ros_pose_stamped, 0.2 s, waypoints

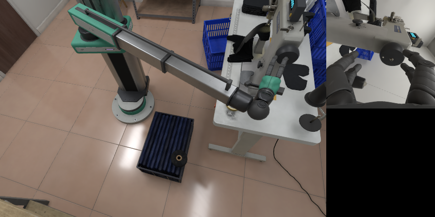R 428 1001 1088, -88 46 -14, -21 -12 97, 101, tips 18 -58 147, 18 59 147, -18 58 147, -18 -58 147. Camera 995 647 1745, -48 -15 -86, -10 99 -12
pose: {position: {x: 0.4276, y: 1.0008, z: 1.0880}, orientation: {x: 0.454, y: -0.602, z: -0.595, w: 0.279}}
gripper: {position: 0.1009}
thumb: {thumb_x: 0.0182, thumb_y: -0.0584, thumb_z: 0.1465}
index: {index_x: 0.0184, index_y: 0.0585, index_z: 0.1468}
middle: {middle_x: -0.0184, middle_y: 0.0584, middle_z: 0.1466}
ring: {ring_x: -0.0184, ring_y: -0.0579, ring_z: 0.1470}

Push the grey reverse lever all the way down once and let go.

pose: {position: {x: 0.4288, y: 0.9866, z: 1.0569}, orientation: {x: 0.448, y: -0.656, z: -0.560, w: 0.233}}
gripper: {position: 0.1012}
thumb: {thumb_x: 0.0190, thumb_y: -0.0591, thumb_z: 0.1465}
index: {index_x: 0.0184, index_y: 0.0589, index_z: 0.1468}
middle: {middle_x: -0.0184, middle_y: 0.0588, middle_z: 0.1465}
ring: {ring_x: -0.0184, ring_y: -0.0589, ring_z: 0.1470}
